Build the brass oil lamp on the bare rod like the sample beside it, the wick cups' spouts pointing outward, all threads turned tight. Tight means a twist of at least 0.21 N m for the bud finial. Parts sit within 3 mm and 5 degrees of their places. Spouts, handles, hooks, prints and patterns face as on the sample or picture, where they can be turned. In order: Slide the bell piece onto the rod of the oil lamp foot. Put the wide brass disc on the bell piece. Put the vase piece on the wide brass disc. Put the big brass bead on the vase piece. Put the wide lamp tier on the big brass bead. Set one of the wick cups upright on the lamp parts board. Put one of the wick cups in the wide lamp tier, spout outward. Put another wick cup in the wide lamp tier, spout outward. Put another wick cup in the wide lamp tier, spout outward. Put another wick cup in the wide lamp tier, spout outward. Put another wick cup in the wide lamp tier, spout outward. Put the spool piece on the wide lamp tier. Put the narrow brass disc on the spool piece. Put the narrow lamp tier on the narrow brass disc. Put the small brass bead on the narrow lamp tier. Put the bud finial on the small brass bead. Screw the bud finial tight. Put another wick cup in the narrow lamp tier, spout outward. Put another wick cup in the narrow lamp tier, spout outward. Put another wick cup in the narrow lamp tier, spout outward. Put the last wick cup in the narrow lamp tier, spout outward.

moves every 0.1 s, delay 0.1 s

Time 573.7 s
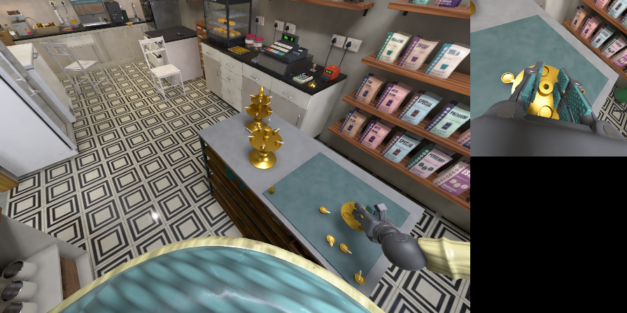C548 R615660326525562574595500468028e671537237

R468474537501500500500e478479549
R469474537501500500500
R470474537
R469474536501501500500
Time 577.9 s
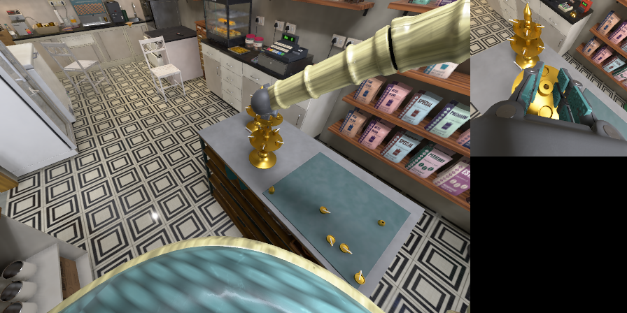C548 R537616421530562573593500462028e592509314

hold
hold
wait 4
R499498500
hold
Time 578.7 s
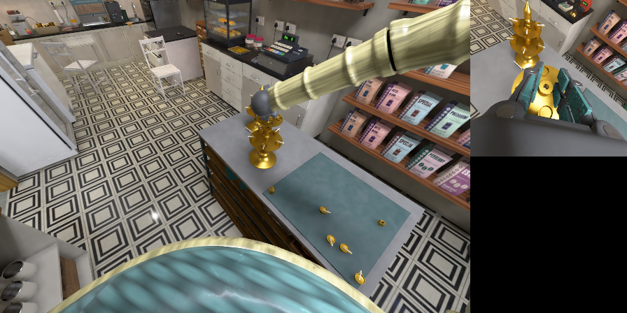C548 R536617421530562573593500462028e592509314

R499499499
hold
hold
R500504500
R500510500
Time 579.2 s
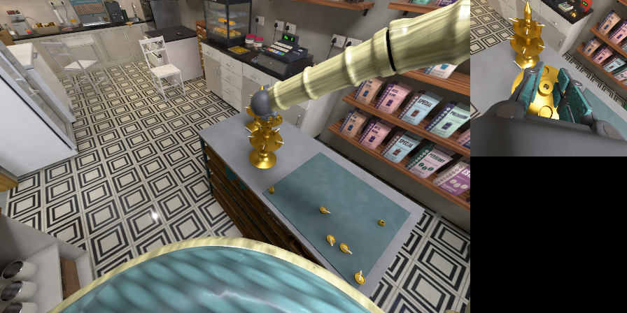C548 R536617420530561573593500462028e592510314

R500515500
R500516500
R499516499
R499515499
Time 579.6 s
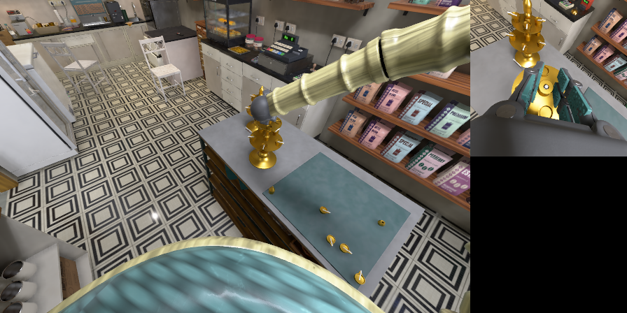C548 R536625421530561573593500462028e592514317

R500513499
R500510499
R500505499
R499500499
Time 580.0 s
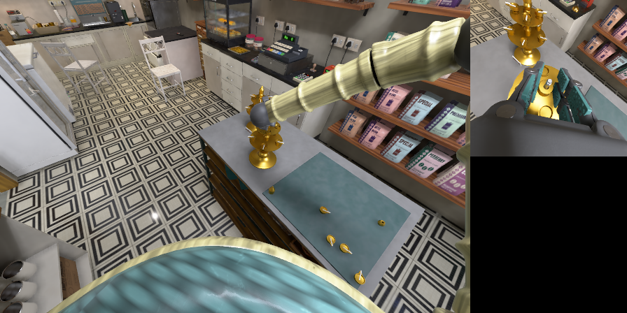C548 R537629421530561573593500462028e592517319

hold
hold
R500500500499500500514
hold
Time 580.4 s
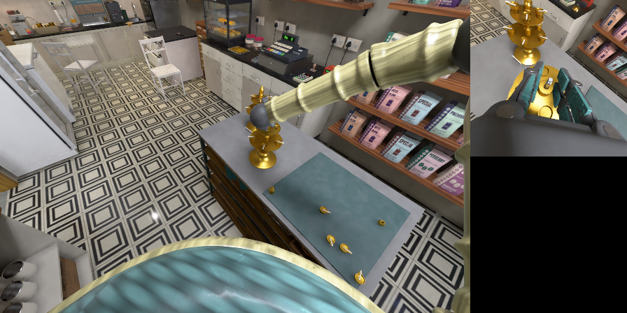C548 R536629421530562573593500462028e592517319

hold
hold
R499499499
R497495493e496492497
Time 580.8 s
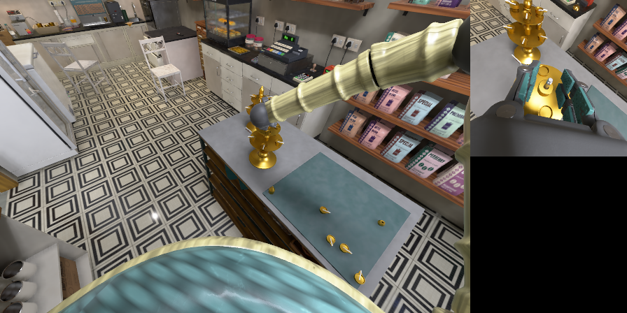C548 R536629420530562573593500462042e592517319

R495491485
R496485475
R500482469
R510485472
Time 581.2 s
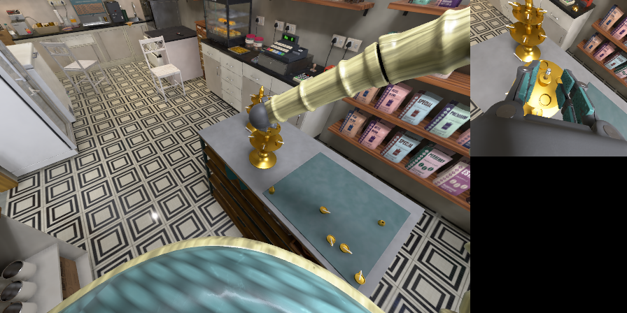C548 R535624411530562573593500462042e593510314

R521492476
R531502476
R538510473
R542514470e532501482
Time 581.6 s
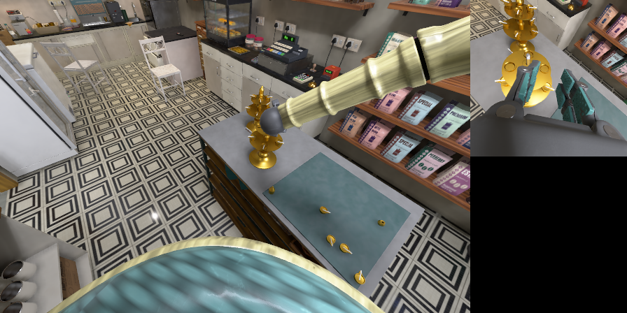C548 R548624400530562573593500462042e605507307

R542516470
R541517470
R541519470
R542519470e533511479
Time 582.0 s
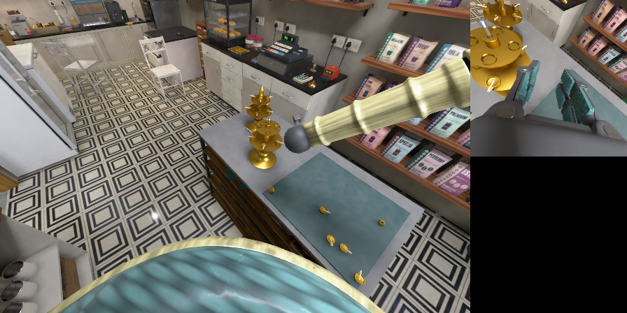C548 R566631387530562573593500462042e621510298

R541520470e533510478
R541519470e533512476
R541520470e535514474
R541520471e534516472
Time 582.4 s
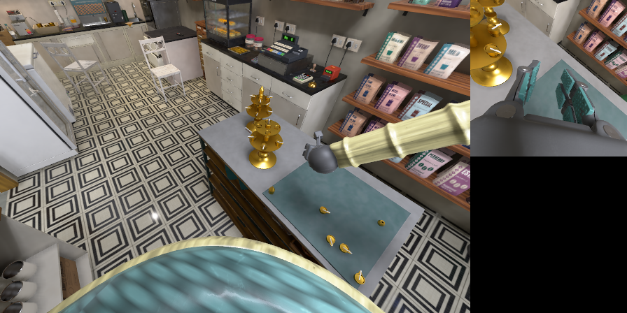C548 R584639374529562573593500462042e636515287

R541520471e533516471
R541520470e533516468
R541519470e532516465
R541519470e530517463
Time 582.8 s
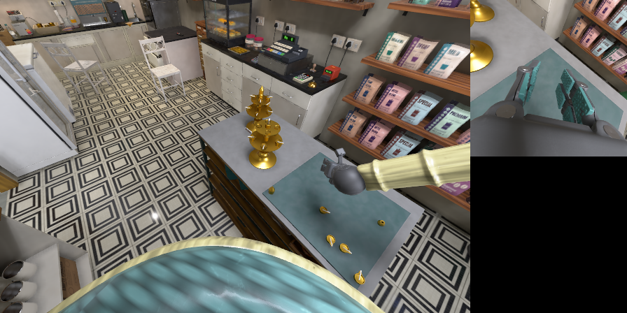C548 R602648361529562573593500462042e651522273

R541519470e529517461
R541519471e527518460
R541520471e526518457
R541520470e523519456
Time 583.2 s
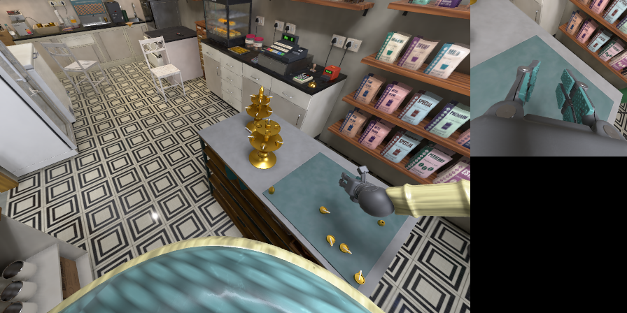C548 R620656348529562573593500462042e663530255

R541519470e522518453
R541519470e519518453
R540520471e517519452
R540520471e514520452
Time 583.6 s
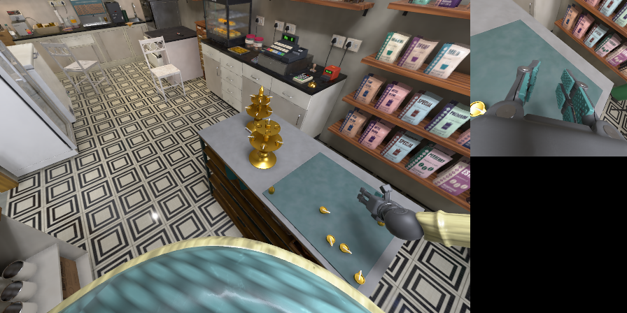C548 R638665335530562573593500462042e672538234

R539521472e512519454
R535522474e509520461
R529523479e507521470
R517521487e505518484
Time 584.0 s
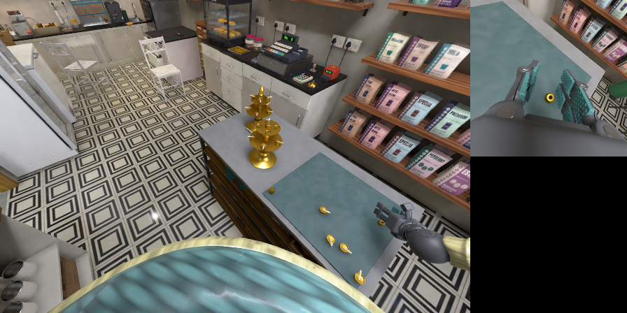C548 R653675325530562573593500462042e676547216

R507517495e503514498
R501509500e501507504
hold
hold
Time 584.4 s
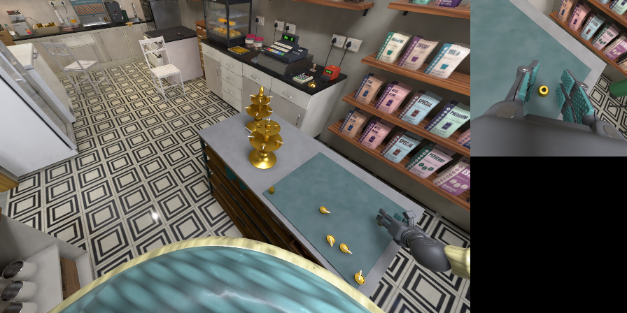C548 R655680323530562573593500462042e677550216

hold
R500505500
R500510501
R499512501
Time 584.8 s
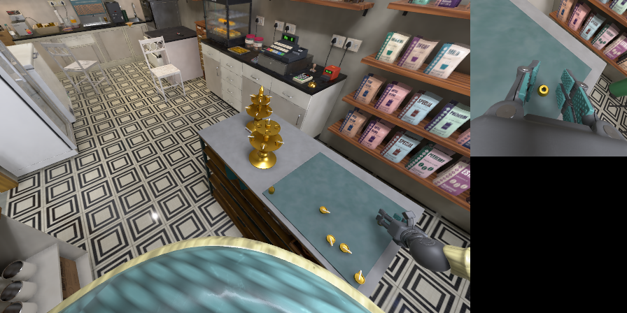C548 R655682323530562573593500462042e677552217

R499511501
R499510499
R499508500
R499505500
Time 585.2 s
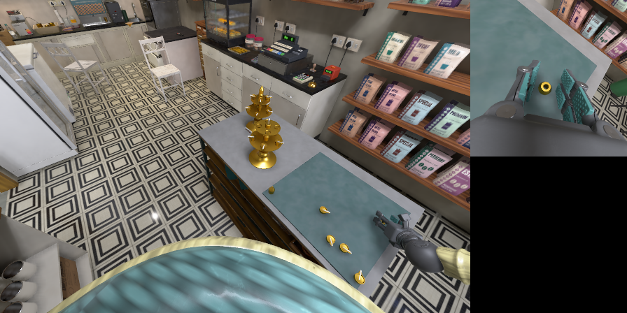C548 R655687323530562573593500462042e677555219

hold
hold
R500499500500500500478
hold
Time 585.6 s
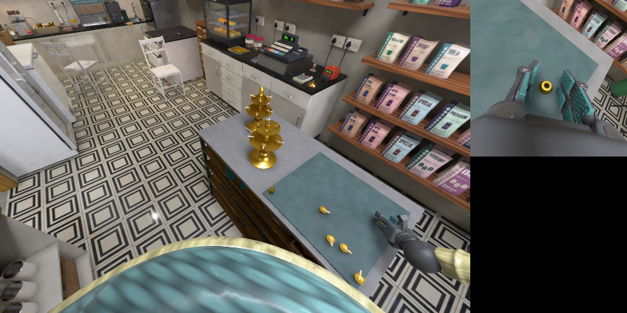C548 R655687323530562573593500462039e678556219

hold
R499499500
R499498500
R499491501
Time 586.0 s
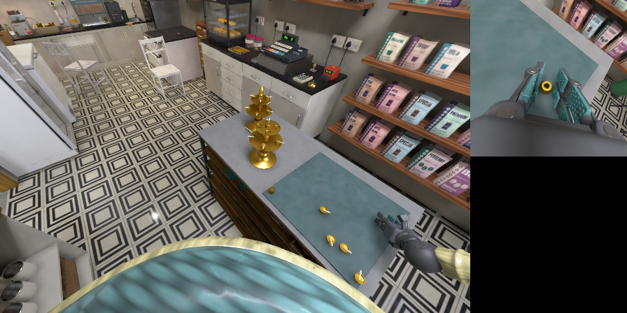C548 R655686323530562573593500462026e677556219

R497483502e498487497
R488476509e496481508
R478471517e493477522
R469470525e491475534
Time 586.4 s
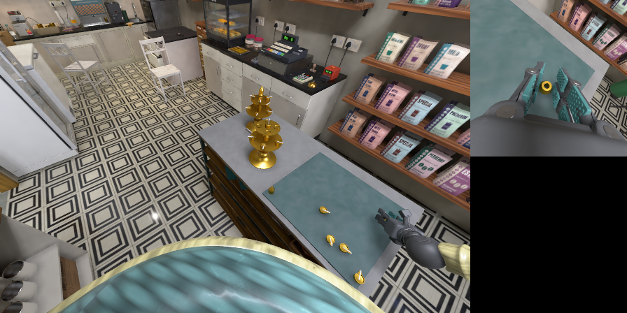C548 R650677327530562573593500462026e676548222

R464472530e489477541
R462475531e486479547
R461477531e484480547
R462476532501500500500e482481546
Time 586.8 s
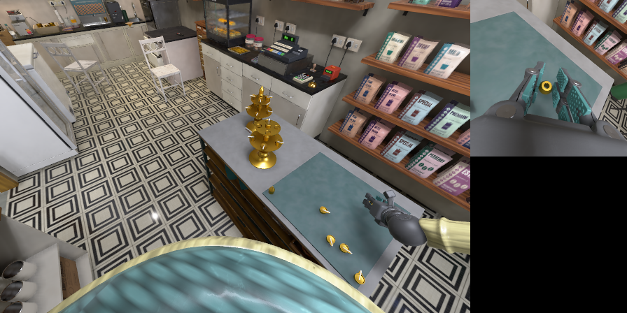C548 R635666340530562572592500462026e670538241

R461477532
R461477532
R461477531
R461477531e473479541
